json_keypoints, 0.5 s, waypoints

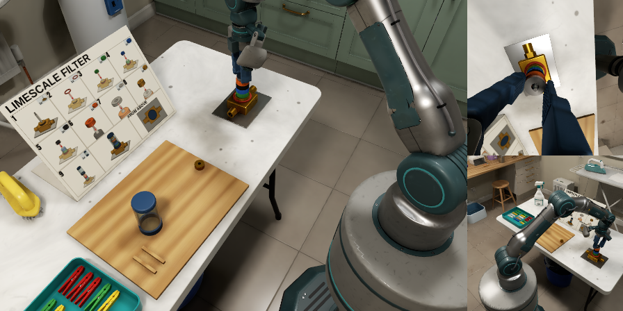R 640 -56 131, -11 3 -99, -96 27 11, 36. Base. Camera -48 597 876, 49 -43 -76, -66 -75 0
{"arm": {"points": [652.8, -60.1, 250.0, 666.5, -63.5, 127.6, 613.4, -48.7, 133.9]}, "base": [0.0, 0.0, 0.000]}

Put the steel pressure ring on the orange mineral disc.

{"arm": {"points": [652.1, -59.6, 248.1, 673.7, -65.4, 125.0, 606.2, -46.7, 132.5]}, "base": [0.0, 0.2, 0.000]}
